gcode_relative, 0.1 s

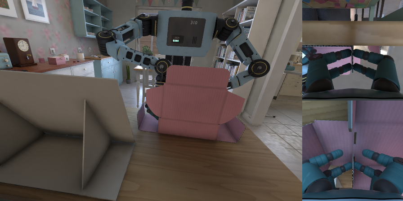R 439 -112 25, 21 -1 -98, 5 100 0, 36, tips 19 -26 110, 19 26 111, -19 7 116, -19 -7 115. L 359 118 38, 99 -7 -14, 7 100 0, 0, tips 19 7 109, 19 -9 109, -19 -8 109, -19 8 109. Base. Camera 958 -128 323, -92 -4 -38, -7 100 5

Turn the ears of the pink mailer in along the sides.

T2 G91 G1 X0.9 Y-0.1 Z1.0 A-0.2 B2.1 C-0.1 S0.0
T2 M100 (thumb) 0.0 -5.9 -3.5
T2 M100 (index) 0.0 6.7 -5.5
T2 M100 (middle) 0.0 4.1 -5.5
T2 M100 (ring) 0.0 -4.2 -5.6
